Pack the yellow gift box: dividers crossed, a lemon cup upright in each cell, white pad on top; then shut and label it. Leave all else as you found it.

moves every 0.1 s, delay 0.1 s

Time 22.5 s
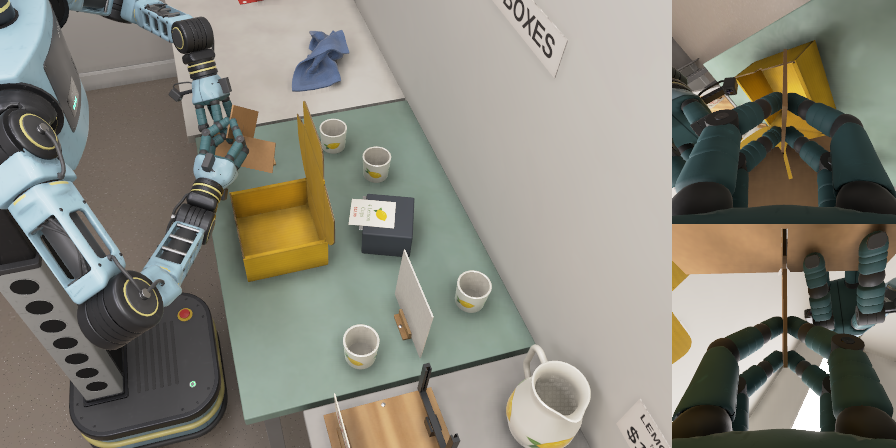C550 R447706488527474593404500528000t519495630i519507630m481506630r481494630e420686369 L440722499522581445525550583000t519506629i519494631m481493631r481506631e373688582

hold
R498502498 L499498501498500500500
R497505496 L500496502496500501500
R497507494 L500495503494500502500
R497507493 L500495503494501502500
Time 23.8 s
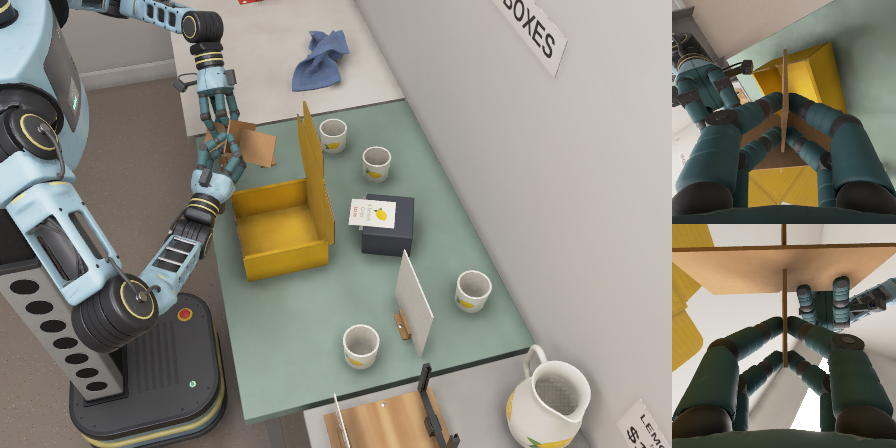C550 R445711483527474593404500528000t519494630i519507630m481506630r481494630e418686368 L440718501516571432523564573000t519506630i519494631m481493631r481506631e370686584

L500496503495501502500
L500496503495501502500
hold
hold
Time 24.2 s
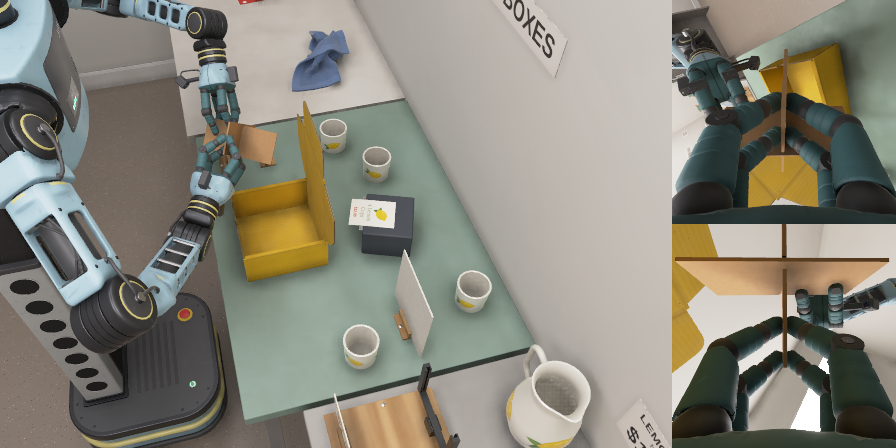C550 R445712482527474593404500528000t519494630i519507630m481506630r481494630e418685367 L441717502513567427521570568000t519506630i519494631m481493631r481506631e370686584

L499498500499500500500
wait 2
Rt500514493i500475484m500476485r500523486
Rt500505498i500491496m500491496r500508496
Rt500499500i500501500m500501500r500499500
Rt500497500i500503500m500503500r500497500
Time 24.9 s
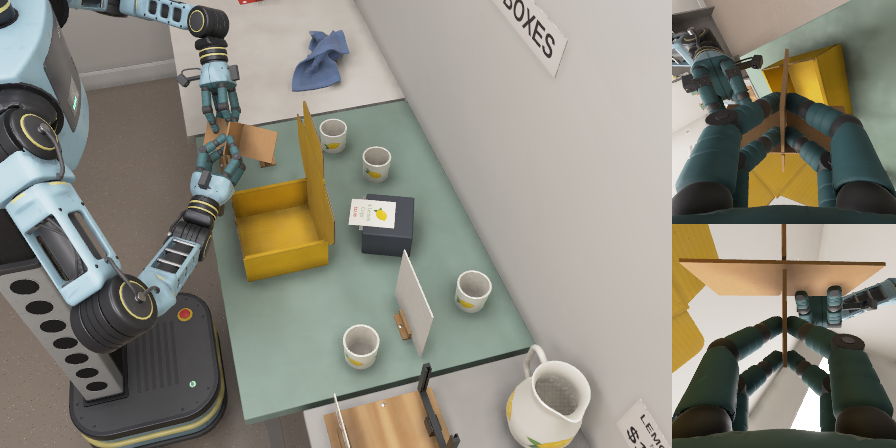C550 R445712482527474593404500528000t519493630i519508631m481507631r481493630e418685367 L441716503513567427521570568000t519506630i519494631m481493631r481506631e370686584

Rt500495500i500505500m500505500r500495500
Rt500488500i500511500m500511500r500489500
Ri500509500
Rt500493500m500507500
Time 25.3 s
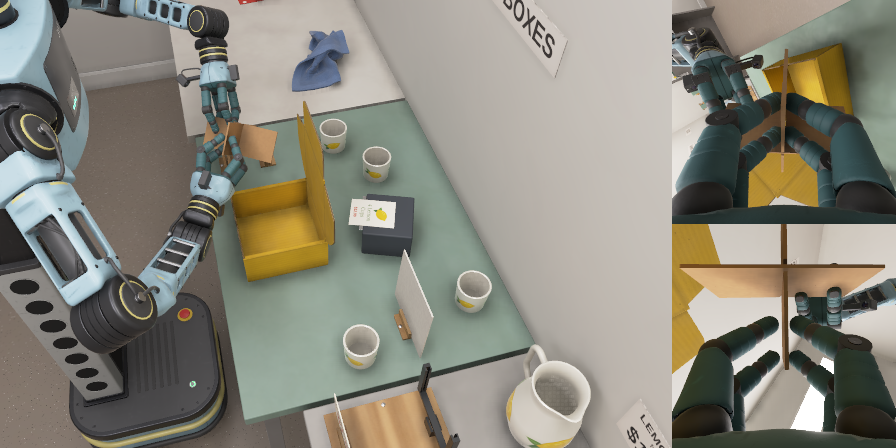C550 R445712482527475593404500528017t519483631i519517631m481516631r481484631e418685367 L441716502513567427521570568000t519506630i519494631m481493631r481506631e370686584

hold
hold
R499500497
R496503487
R494506474501501500500t500499500i500501500m500501500r500499500
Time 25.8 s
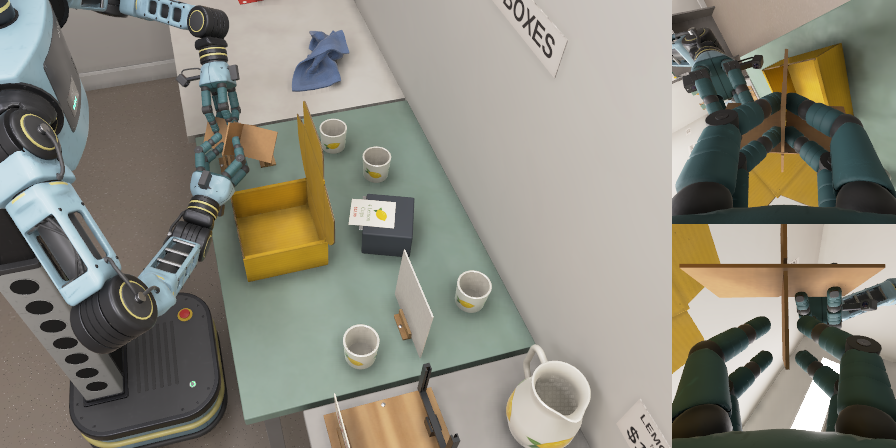C550 R445712481527475593404500528022t519481630i519519631m481519631r481481631e418685367 L441716502513567427521570568000t519506630i519494631m481493631r481506631e369686584

R499508461501505500500
R510507454502511500500
R530501453502520501500
R547496455503529502500 L500501498501501499500
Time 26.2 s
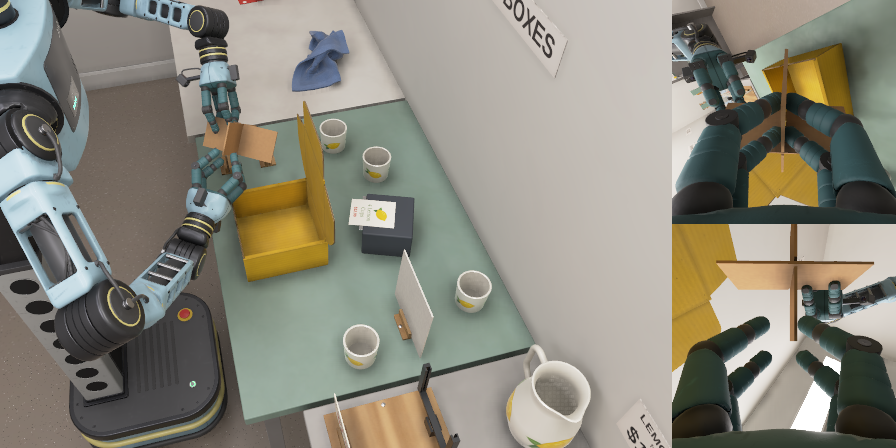C550 R446714469535474590407499536024t519480631i519520631m481520631r481480631e414680361 L441716502513567427521570568000t519506630i519494631m481493631r481506631e369686584

R557493456502537504500 L504504493504507496500
R559493454500542506500 L509508487507513492500
R556494450498546509500 L514511482509518489500
R553496447496548513500 L515512480510520488500
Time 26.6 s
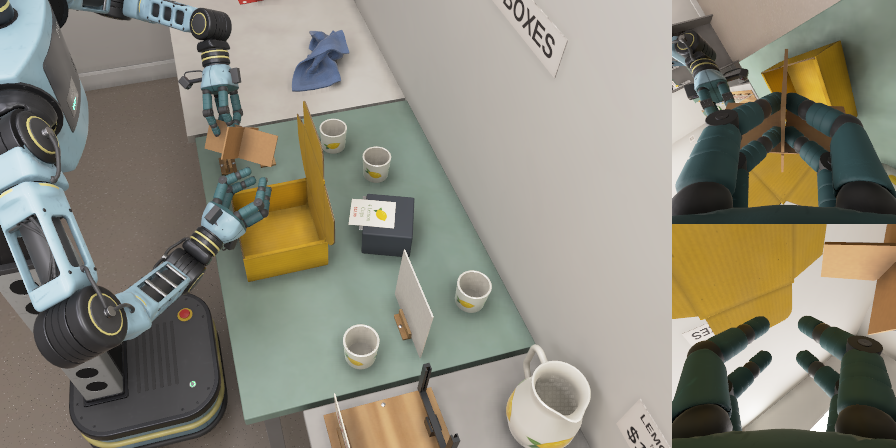C550 R469712450575476562435494576024t519480631i519520631m481520631r481480631e410678358 L443719499509570429535564568000t519506630i519494631m481493631r481506631e376689581

R547497446493548517500 L516513480511521488500
R540499448491547522500e504498501 L516513480511521487500
R532501452489544527500 L517513481511521487500
R525502458489539531500 L517513481511521487500
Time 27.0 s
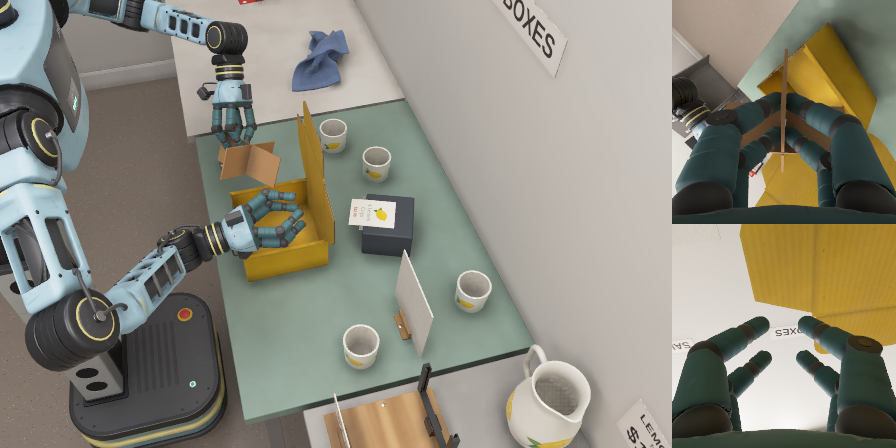C550 R483712432598496519480492598024t519480631i519520631m481520631r481480631e410677357 L449723492504577436558550564000t519506630i519494631m481493631r481506631e388691573

R518503465490533535500 L518513482511520487500
R513502471492528537500 L518512482511520487500
R508501478494522539500 L518512482511520487500
R504499484497516540500 L519512482511521487500
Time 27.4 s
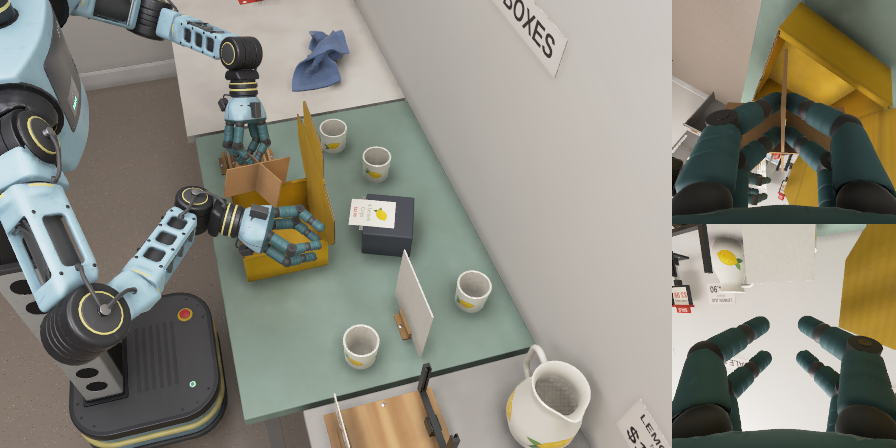C550 R490714418591536479521504598024t519480631i519520631m481520631r481480631e415677360 L455728486501584446579532552000t519506630i519494631m481493631r481506631e398690564

R502497489500510543500 L519512482511521487500
R500494494504505545500 L519511482511520487500
R499490499508499544500 L517509485509517488500
R497486504512493542500 L514507488507514490500
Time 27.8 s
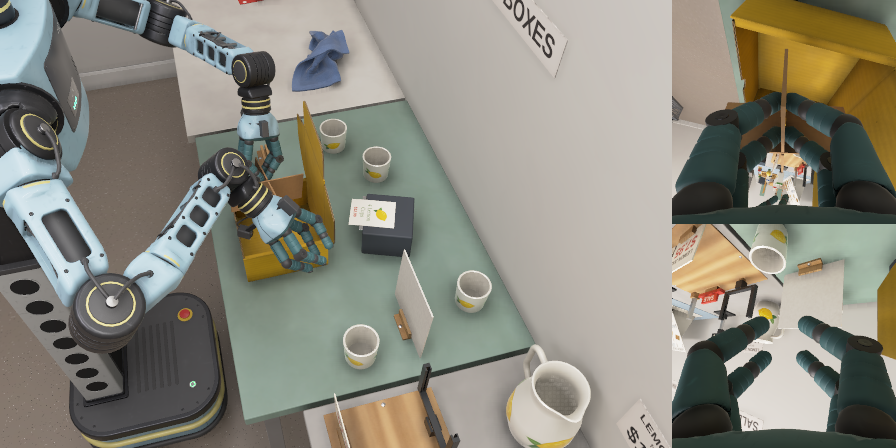C550 R491714413559575470527516595024t519480631i519520631m481520631r481480631e422675363 L462733479502590457594513532000t519506630i519494631m481493631r481506631e406687555

R496479509516486539500 L507504493504509494500
R495475513519482536500 L502501497
R494476515517483528500
R494480514513487519500
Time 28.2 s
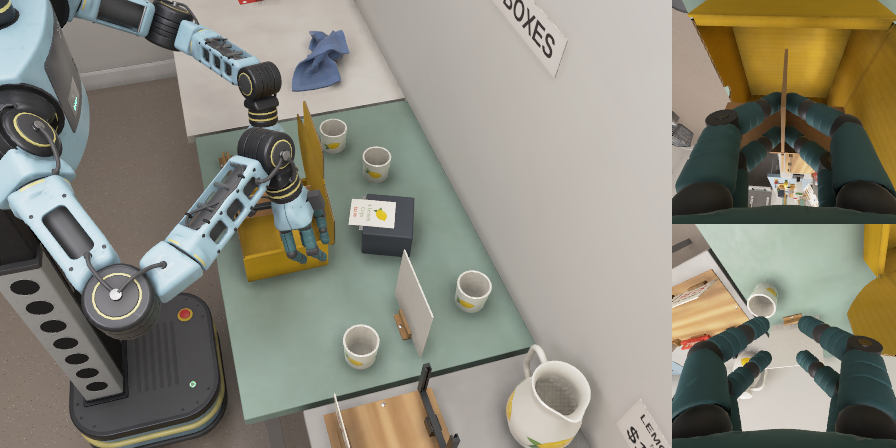C550 R489707417517598496504503600024t519480631i519520631m481520631r481480631e427672366 L465734477504592461597505523000t519506630i519494631m481493631r481506631e408686552

R496488510508493510500
hold
hold
hold
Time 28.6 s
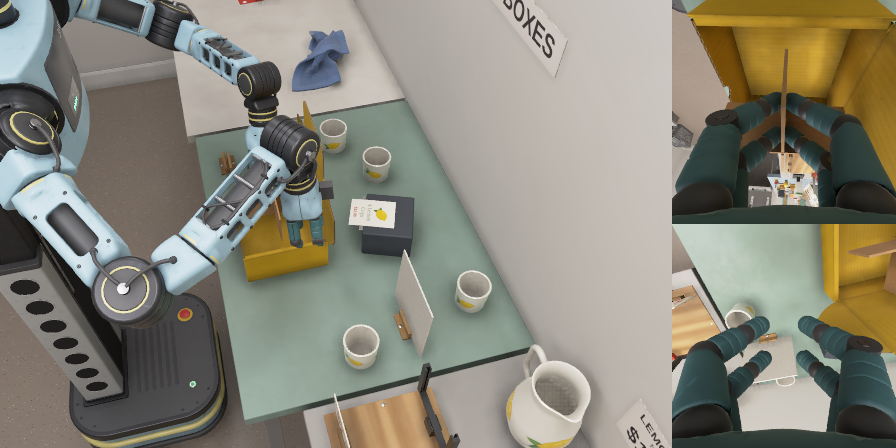C550 R488705419508600504498496600024t519480631i519520631m481520631r481480631e429672367 L465734477504592461597505523000t519506630i519494631m481493631r481506631e408686552

hold
hold
hold
R498499502 L499499502
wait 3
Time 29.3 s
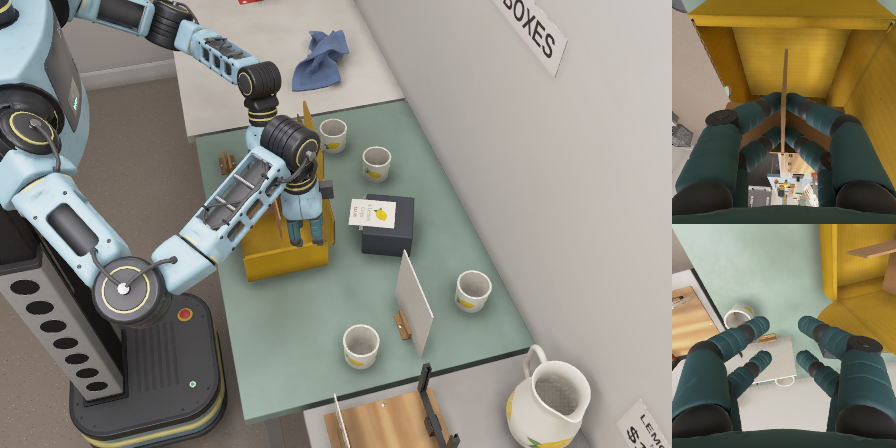C550 R488705420509600504498496600024t519480631i519520631m481520631r481480631e429672368 L465734477504592461597505523000t519506630i519494631m481493631r481506631e408686553

L499511503501499499500
L500522504502498498500
L500534504
L500538503
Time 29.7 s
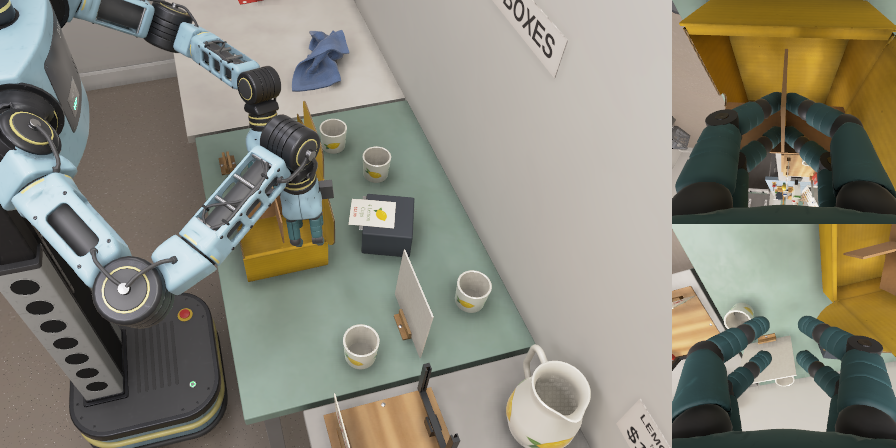C550 R488705420509600504498496600024t519480631i519520631m481520631r481480631e429672368 L466742478506592462597504524000t519506630i519494631m481493631r481506631e407688552

L499538502
L498535501
L498528500
L498522501
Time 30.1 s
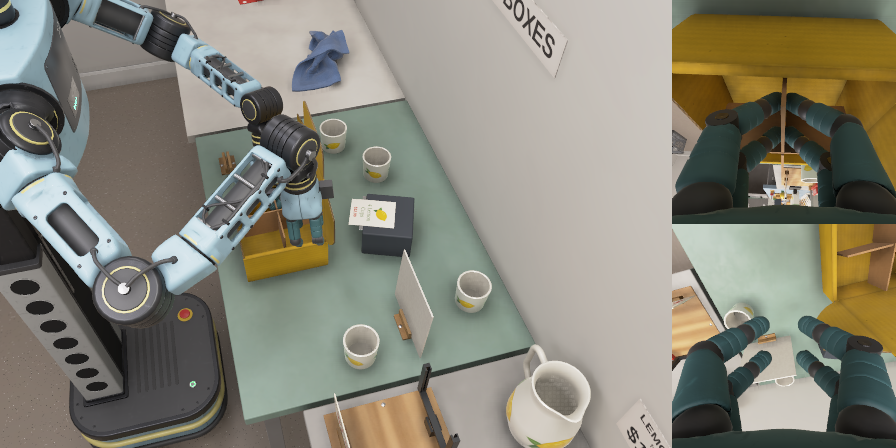C550 R488705420509600504498496600024t519480631i519520631m481520631r481480631e429672368 L466753478506593462597504524000t519506630i519494631m481493631r481506631e405692549

L499516501
L499513501t500486493i500525485m500527483r500473484
Lt500495498i500509496m500510496r500490496
L499503500t500501500i500499500m500499500r500501500
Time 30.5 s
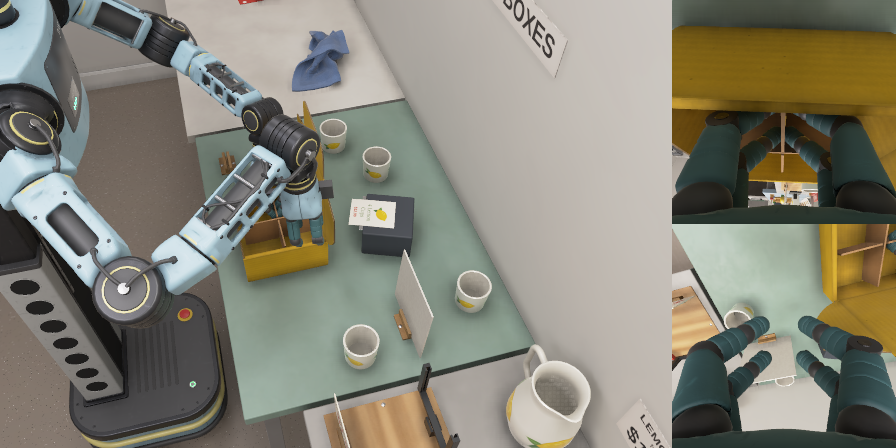C550 R488705420509600504498496600024t519480631i519520631m481520631r481480631e429672368 L466759478506593463597504525000t519507630i519493631m481492631r481506632e405693548

Lt500503500i500497500m500497500r500503500
Lt500505499i500495499m500495499r500505499
Lt500509500i500492499m500492499r500510499
Lt500507501i500493500
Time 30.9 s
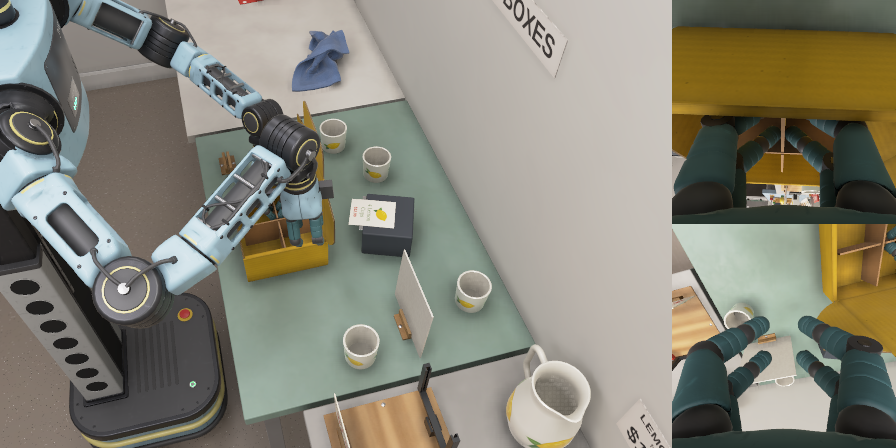C550 R488705420509600504498496600024t519480631i519520631m481520631r481480631e429672368 L466759478506593463597503525008t519512629i519489631m481488631r481511631e405693548

Lt500503501m500496500r500505500
L499497501t500500501
L499487501
L498474501t500504500i500496500m500496500r500504500
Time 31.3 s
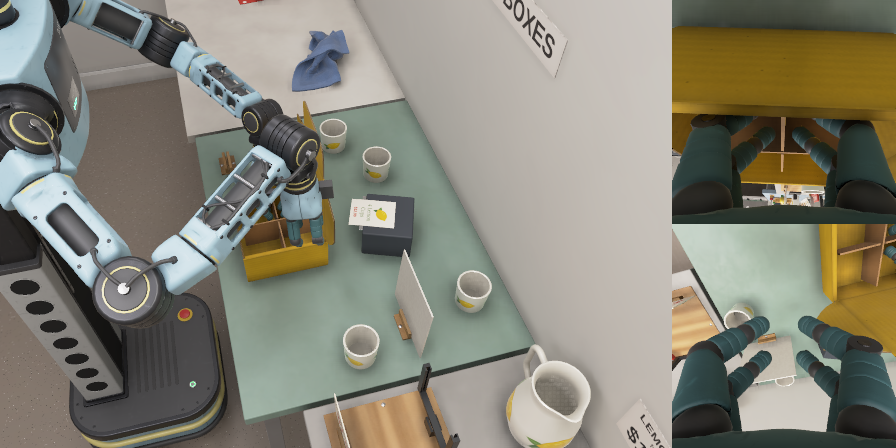C550 R488705420509600504498496600024t519480631i519520631m481520631r481480631e429672368 L466756478506593463597503525016t519516631i519484631m481484631r481516631e405693548

L498461502
L496454506500497500500t500504500
L489460524501489500500
L482470544502480500500
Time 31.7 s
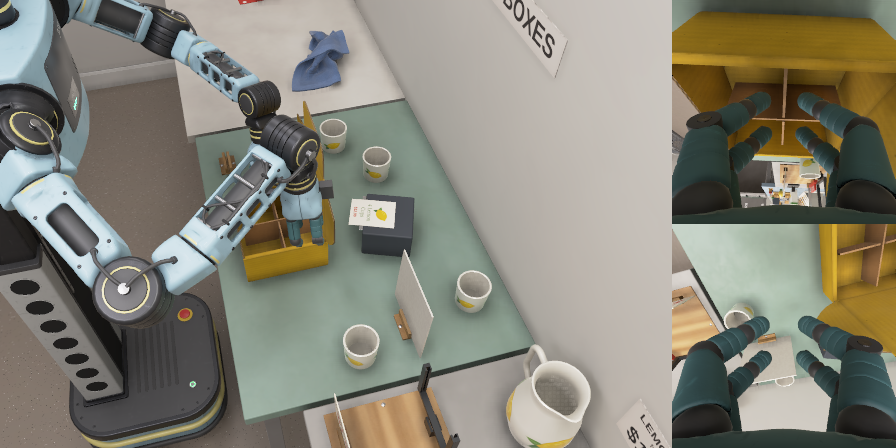C550 R488705420509600504498496600024t519480631i519520631m481520631r481480631e429672368 L464742483510593464595503532023t519520631i519480631m481480631r481520631e405690554

L483483562503473500500
L488490571503471499500
L500497573503470500500
L511502572504471501500
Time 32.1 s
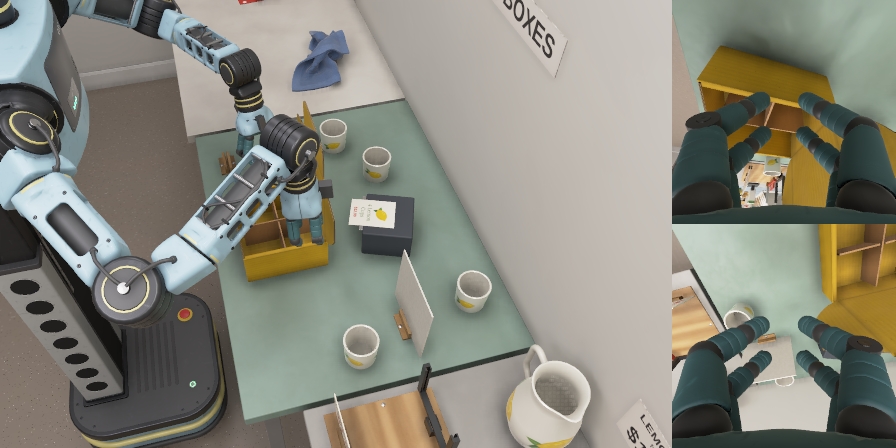C550 R487704420509600504498496600024t519480631i519520631m481520631r481480631e429672368 L462739507522594473578500563024t519520631i519480631m481480631r481520631e394688571

L522506570505471505500
L529507566506471509500
L535507558506470514500
L537505547507471516500
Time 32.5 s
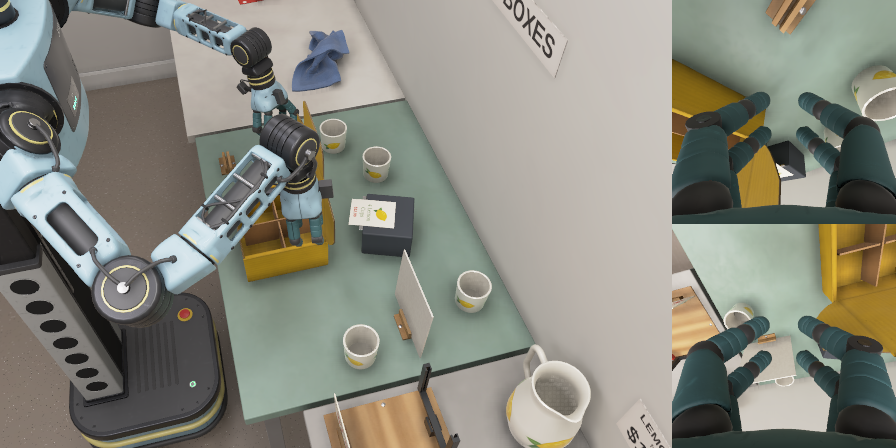C550 R488705420509600504498496600024t519480631i519520631m481520631r481480631e429672368 L472741527519597485555502583024t519520631i519480631m481480631r481520631e394685573

L532502532506476515500
L523499519505483510500
L512498509503490505500
hold
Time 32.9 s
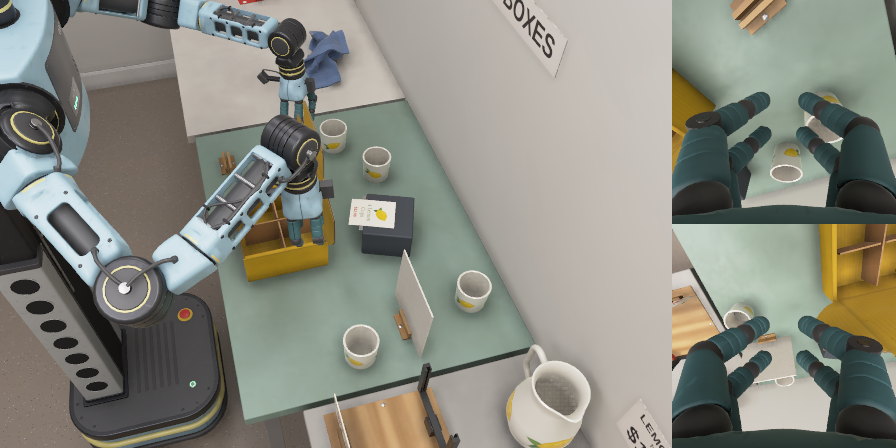C550 R488705420509600504498496600024t519480631i519520631m481520631r481480631e429672368 L481742536508599493534504594024t519520631i519480631m481480631r481520631e404682565

hold
hold
hold
hold
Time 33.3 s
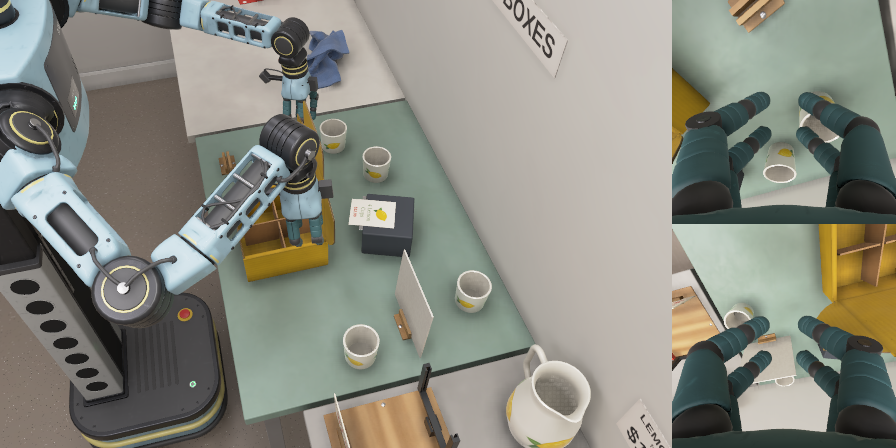C550 R488705420509600504498496600024t519480631i519520631m481520631r481480631e429672368 L481742536508600494532503595024t519520631i519480631m481480631r481520631e405682565

hold
L499500500
L500500500
hold
hold
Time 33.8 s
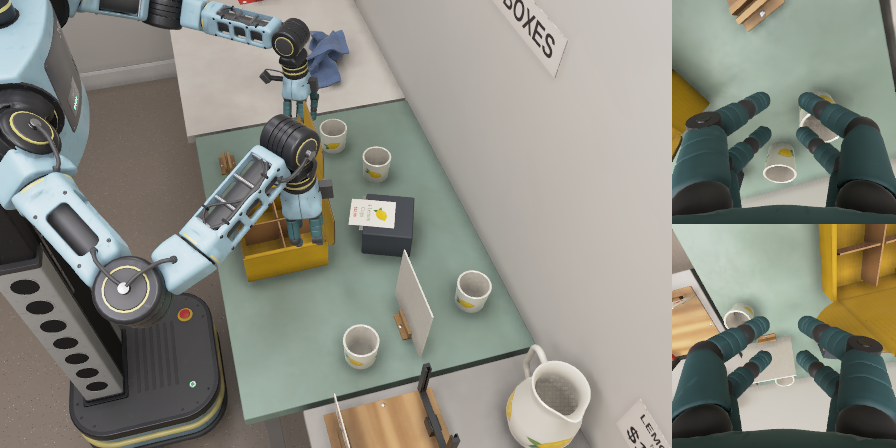C550 R488705420509600504498496600024t519480631i519520631m481520631r481480631e429672368 L482742536508600494532503595024t519520631i519480631m481480631r481520631e405682564

hold
B501499500
L498499500 B505495503
B513488509
B524479516
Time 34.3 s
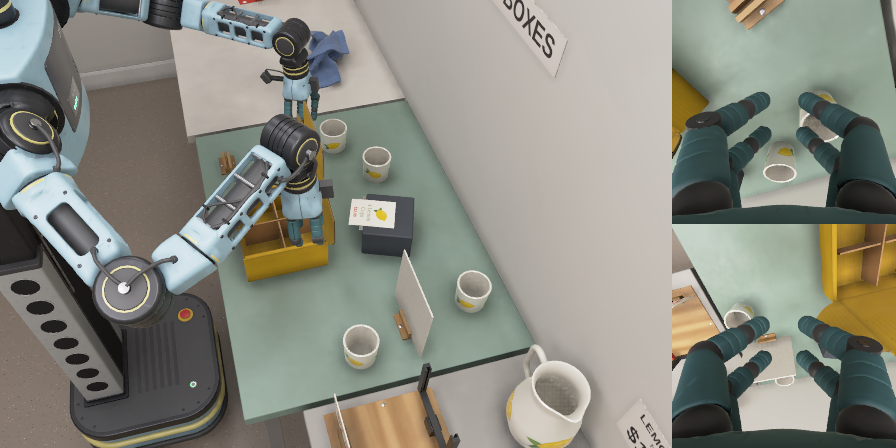C550 R489704420509600504497496600024t519480631i519520631m481520631r481480631e433672367 L482742536508599494532503595024t519520631i519480631m481480631r481520631e407682563

R503502498500500500500 B533471521
B540464526
B545460529
B548458531
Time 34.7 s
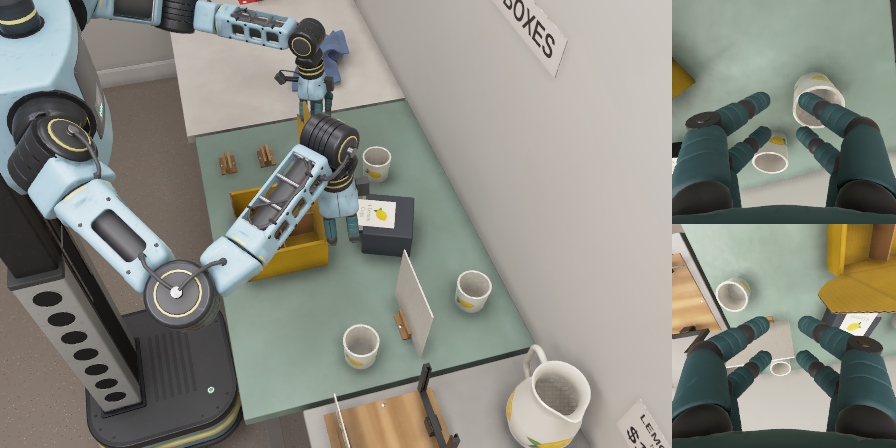C550 R513705420508600505489496599024t519480631i519520631m481520631r481480631e459672363 L498742535508600495524503597024t519520631i519480631m481480631r481520631e419682557

B549458531
B547460530
B542464527
B535469523
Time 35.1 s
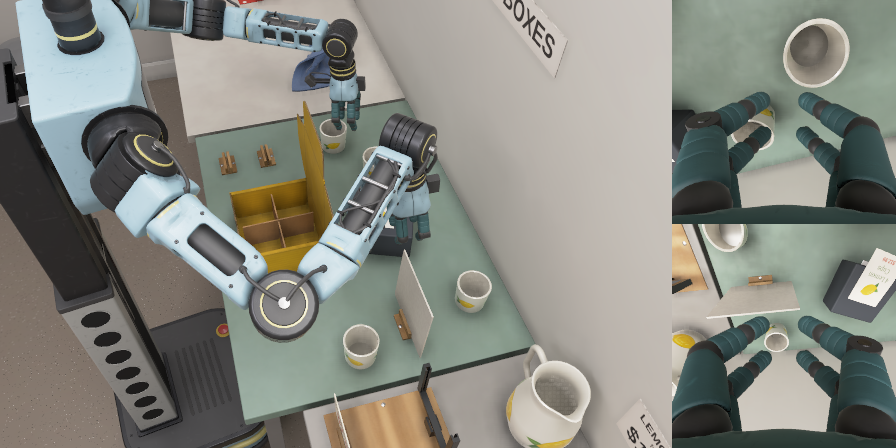C550 R541705422508600506481496598024t519480631i519520631m481520631r481480631e491672361 L515742536508600496516503599024t519520631i519480631m481480631r481520631e434682551

L497499501500500500500 B527476517
L496498500 B518484511
B508493505
hold
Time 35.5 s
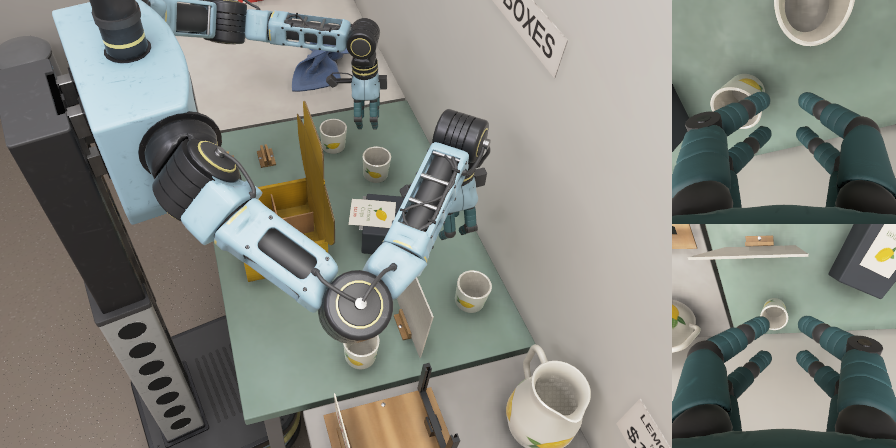C550 R552705424508600506477496597024t519480631i519520631m481520631r481480631e505672360 L522742536508600496512503599024t519520631i519480631m481480631r481520631e440682548

hold
hold
hold
hold
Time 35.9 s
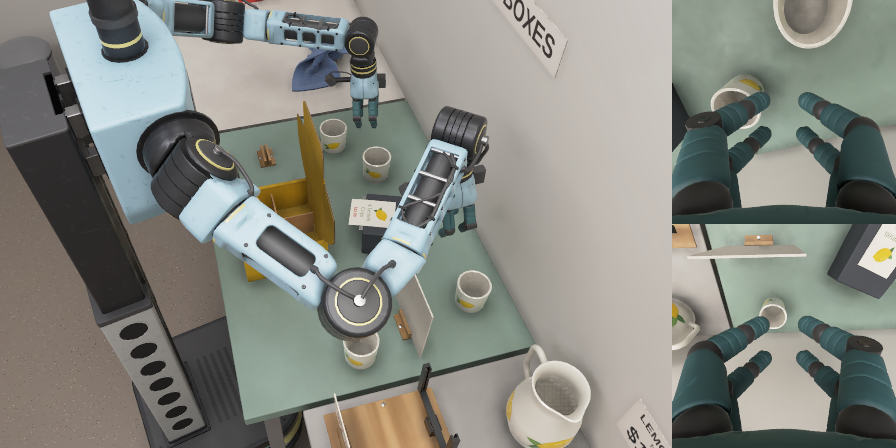C550 R550704424508600506477496597024t519480631i519520631m481520631r481480631e504672361 L521742537509600496512503599024t519520631i519480631m481480631r481520631e440682548

L500500500
hold
hold
hold
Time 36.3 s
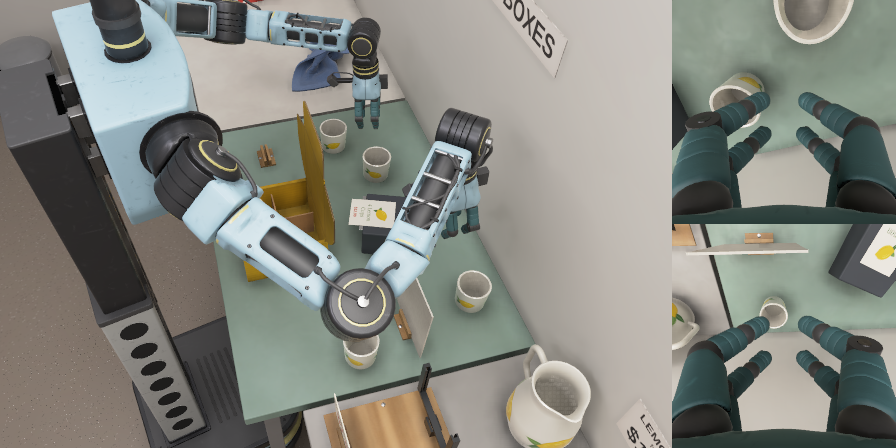C550 R551705424508600506477496597024t519480631i519520631m481520631r481480631e504672361 L521742537508600496512503599024t519520631i519480631m481480631r481520631e440682548

hold
hold
R504509502500500499500 L501499491
R510520504501500498500 L502499481
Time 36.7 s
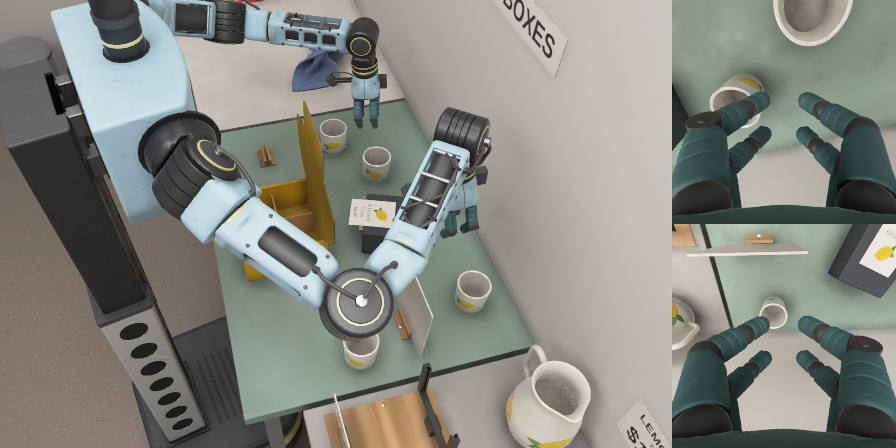C550 R551705424508600506477496597024t519480631i519520631m481520631r481480631e504672361 L521742537508600496512503599024t519520631i519480631m481480631r481520631e441682548

R518534506501500496500 L504499468
R525544507501500494500 L507500459
R528554509 L508500455
R529559509500499498500 L508500457499499500500
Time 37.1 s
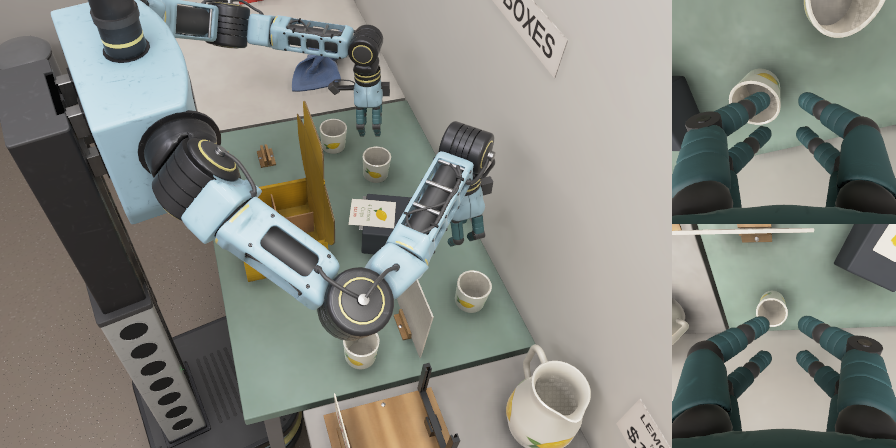C550 R560719427513599507477496597024t519480631i519520631m481520631r481480631e504677364 L524742523508600496512503599024t519520631i519480631m481480631r481520631e444683543

R525558508500499502500 L505499466
R521552507499500504500 L503499476
R515539506499500503500 L501499487
R509527505499500502500
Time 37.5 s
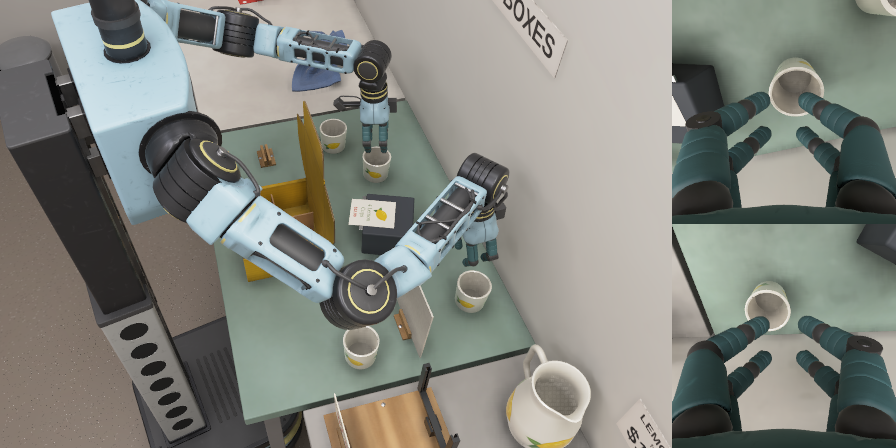C550 R568738429508599506476496597024t519480631i519520631m481520631r481480631e506682374 L526742513508600496511504599024t519520631i519480631m481480631r481520631e447684539

R504514502
hold
hold
hold
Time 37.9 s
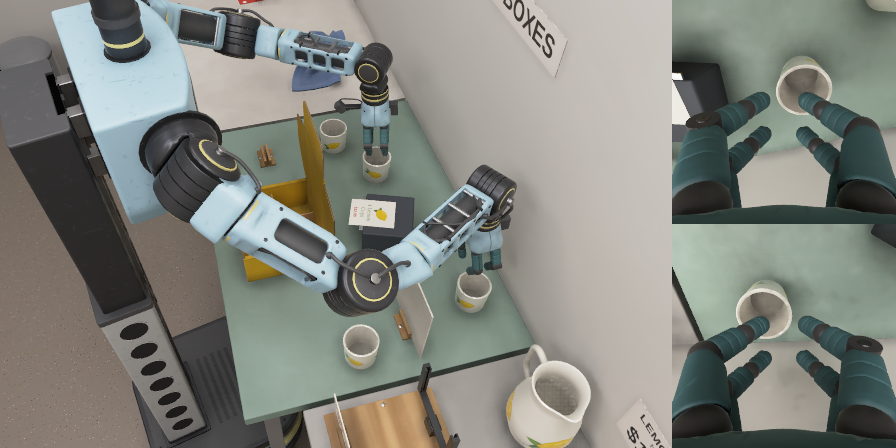C550 R569742429507600506476496597024t519480631i519520631m481520631r481480631e506683377 L526742513508600495511504599024t519520631i519480631m481480631r481520631e447684538

hold
R499499501
L498499501
hold
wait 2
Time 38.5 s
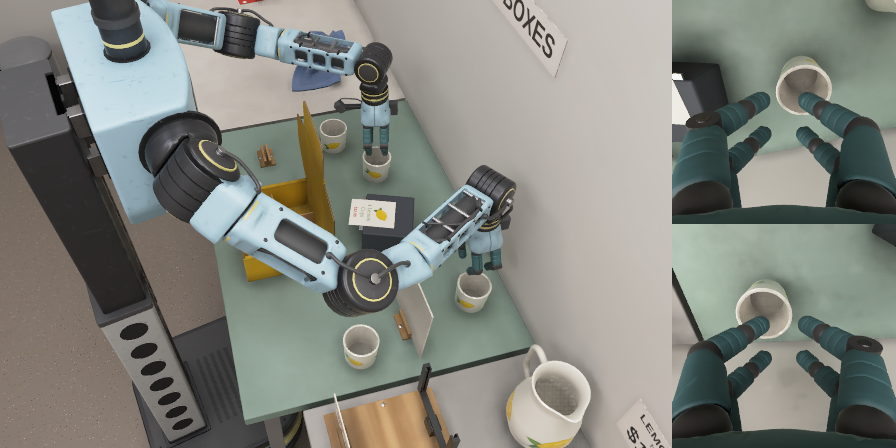C550 R570742430508600506476496597024t519480631i519520631m481520631r481480631e507683377 L525742513508600495511504599024t519520631i519480631m481480631r481520631e447684539

R498510500 L498511500
R498521500 L498522500
R498527501499500500500 L498528499
R498524501 L498525499501500500500
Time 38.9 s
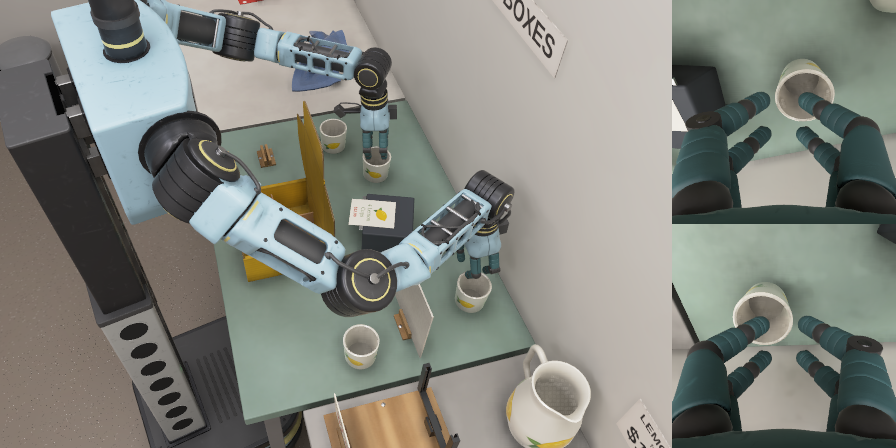C550 R569748430507600506476496597024t519480631i519520631m481520631r481480631e506685378 L525748513508600495511504599024t519520631i519480631m481480631r481520631e447686537

R498520500 L499520500
R497517500 L498517500
R498514499 L498515500
R499511500 L498512500
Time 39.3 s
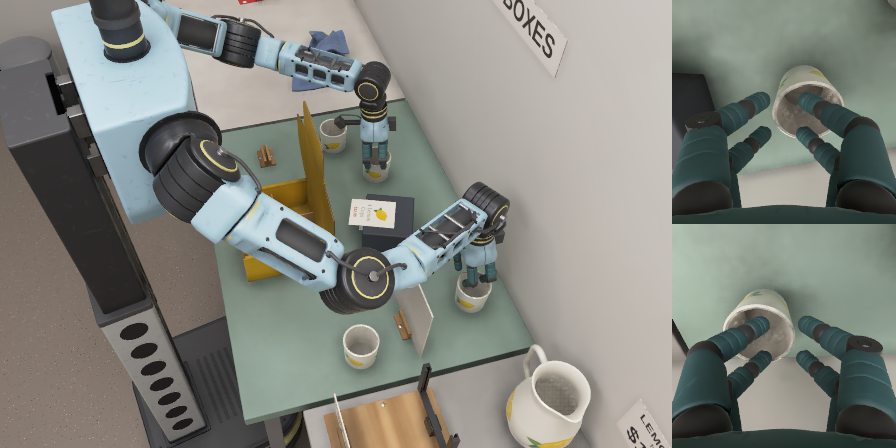C550 R569755430507600505476497597024t519480631i519520631m481520631r481480631e505686380 L525755513508600496511503599024t519520631i519480631m481480631r481520631e447687535

R499507500 L499507500
hold
hold
Rt500504500i500495500m500496500r500504500 Lt500496500i500505500m500505500r500495500
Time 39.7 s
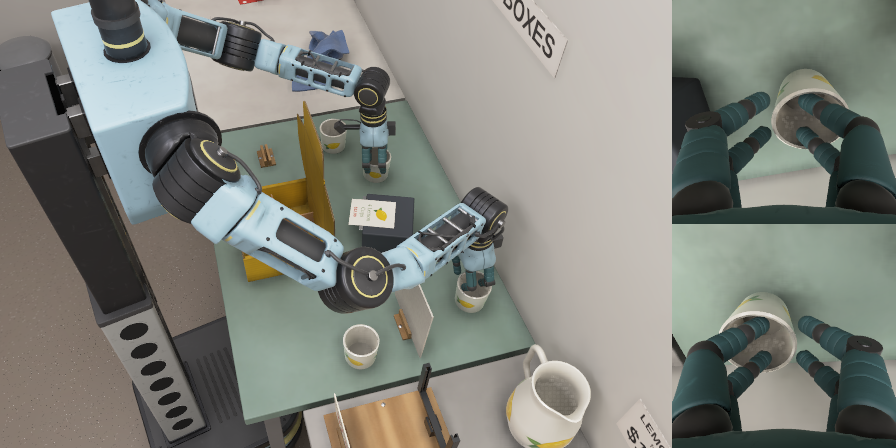C550 R569757430507600505476497597024t519480631i519520631m481520631r481480631e505687381 L525757513508600496511503599023t519520631i519480631m481480631r481520631e447688534

hold
Rm500496500 Lt500496500r500495500
Rt500504500i500495500m500496500r500504500 Lt500496500i500505500m500505500r500495500
Ri500495500m500496500r500504500 Lt500496500i500505500m500505500r500495500
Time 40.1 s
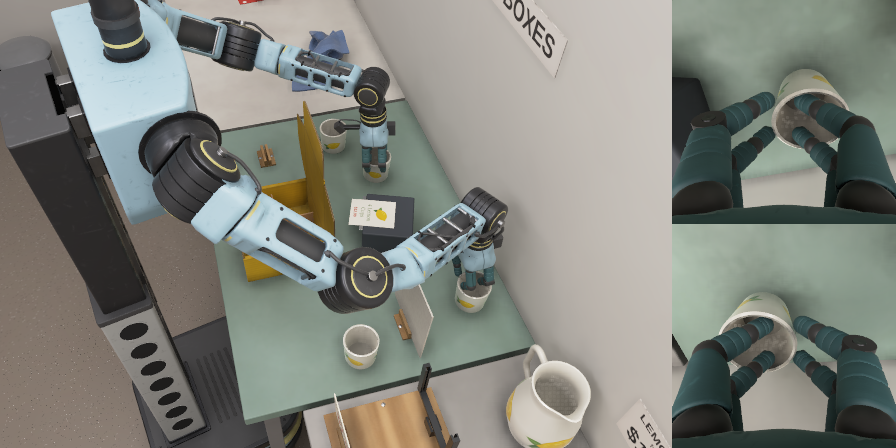C550 R569757430507600505476497597013t519485631i519514631m481515631r481484631e505687381 L525757513508600496511503599013t519515631i519486631m481486631r481514631e447688534

Rt500504500m500496500r500504500 Lt500496500r500495500
Rt500504500i500495500m500496500r500504500 Lt500496500i500505500m500499500r500495500
Ri500495500m500496500r500504500 Lt500495500i500505500m500499500r500495500
Ri500499500m500495500r500504500 Lt500501500i500499500r500497500
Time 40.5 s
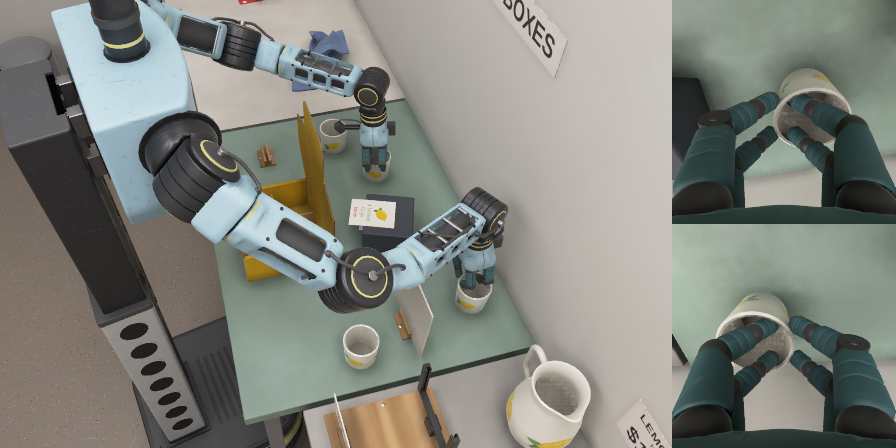C550 R569757430508600505476497597007t519488631i519511631m481512631r481488631e505687381 L525757513508600496511503599006t519512631i519489632m481486631r481510631e447688534

Rt500499500i500501499m500501500r500504500 Lt500495497i500509496m500510496r500492496
Rt500505498i500491496m500492497r500507497 Lt500489495i500518491m500519492r500484492
Rt500511495i500481491m500484492r500515492 Lt500484492i500525486m500525487r500479487
Rm500483492 Li500523488m500522489r500480489
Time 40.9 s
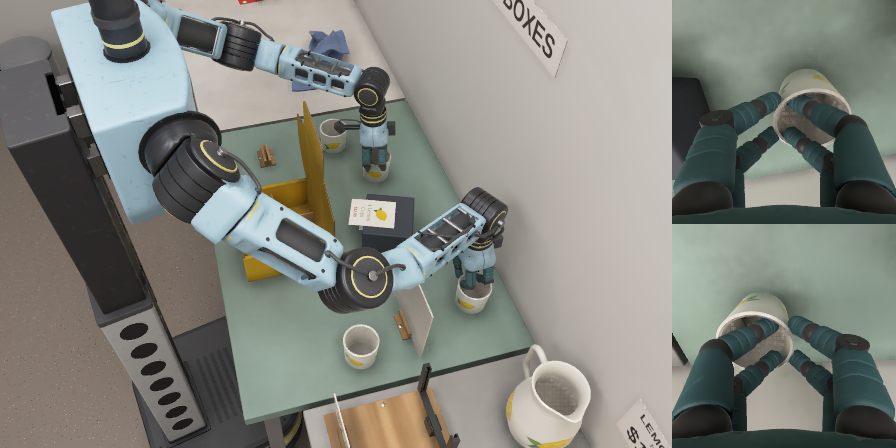C550 R569757430508600505476497597003t518489630i519509630m481510630r481491630e505687381 L525757513508600496511503599002t518510630i519491630m481490630r481507630e447688534

Rr500513494 Li500522488
Ri500485493 Lt501487494
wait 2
R498487500 L497487501
R496475501500500499500 L495475503500499498500
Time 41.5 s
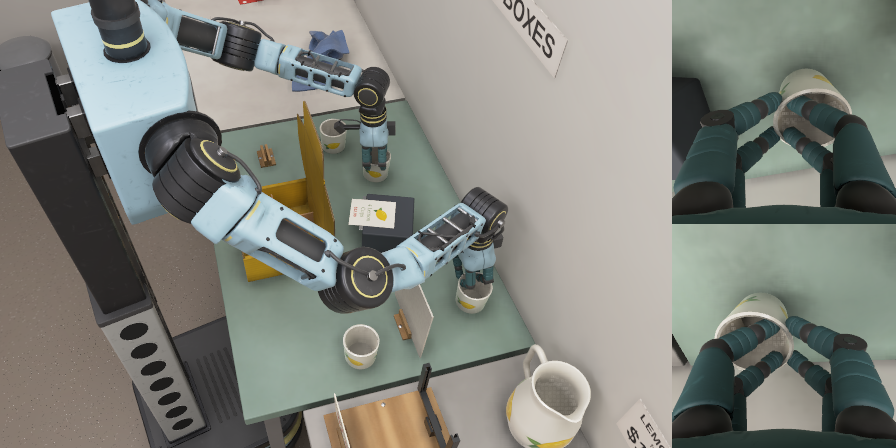C550 R569756430507600505476497597003t518489630i519509630m481509630r481491630e505687381 L525756513508600496511503599002t518510630i519491630m481490630r481507630e447688534

R489462505502498496500 L484462510500496495500
R479454509503496493500 L471457519500492491500
R470447513505494490500t501512495i500483492m500484492r500515492 L459455528500488486500
R466443515506493489500t501513494i500481490m500482490r500518490 L451457533501486483500
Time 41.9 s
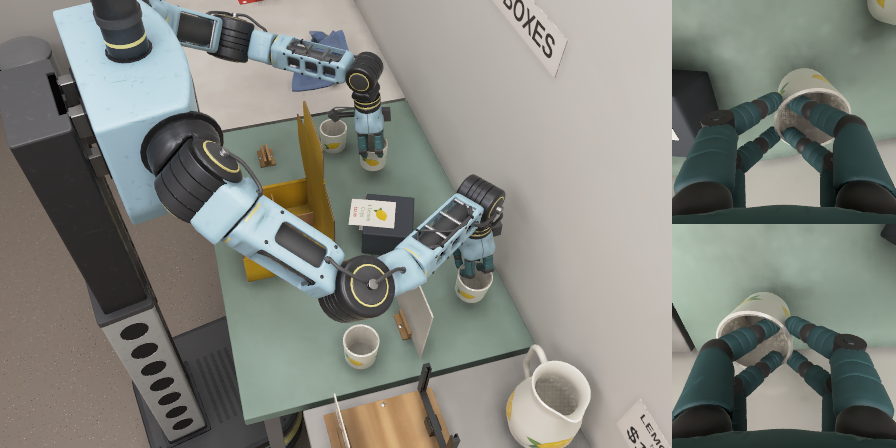C550 R566744432513599507473496596003t518489630i519508630m481509630r481491630e503684371 L520744517515599497506502600002t518510630i519492630m481490630r481507630e436688547

R462443515505493493500t501515493i500479489m500480489r500520489 L445462536501484484500
R460444514503493498500 L441469537500484488500e429481538
R457447512500493505500 L438478537499484495500
R457449511498493509500 L436485535497485502500
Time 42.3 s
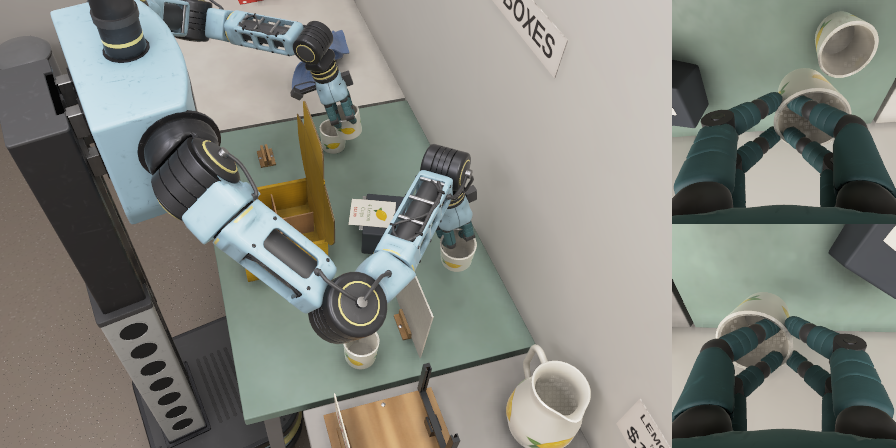C550 R553724437520597514465494594002t518490630i519508630m481508630r481491630e502680364 L502731530534594502487503599002t518510630i519492630m481490630r481507630e411682562

R459454509497493511500 L433492532495485508500
R464460507497494510500 L432497530493485512500
R473470505498496507500e510490509 L436502527493486512500
R482480503498497505500e508490505 L444503523493488511500
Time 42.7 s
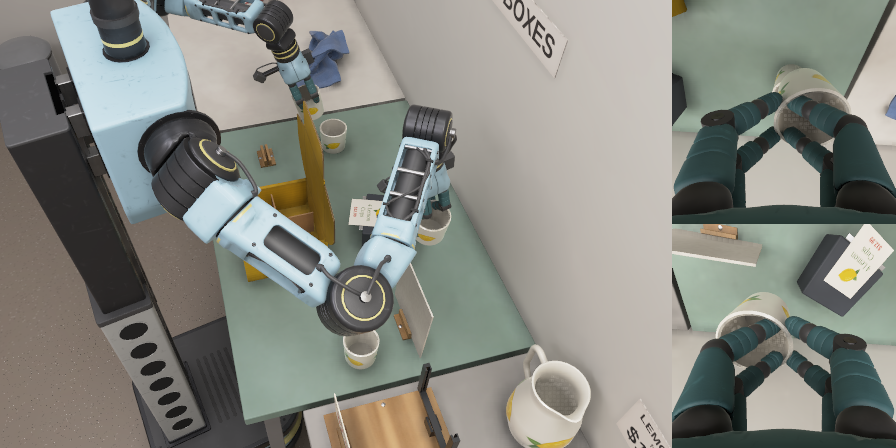C550 R539709440508599512459492591002t518490630i519508630m481508630r481491630e505677367 L479729542525597502469506595002t518510630i519492630m481490630r481507630e391669568

R490489501 L458503517495491508500
L472503512496494505500
L485502506
hold
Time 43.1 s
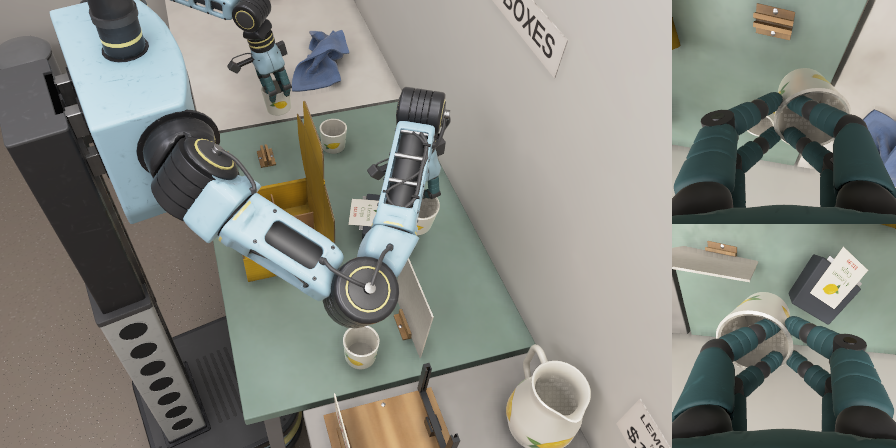C550 R536705441505599511458492590002t518490630i519508630m481508630r481491630e507675368 L465730548517599498459509591002t518510630i519492630m481490630r481507630e383660569

L498499500500499501500
hold
hold
hold
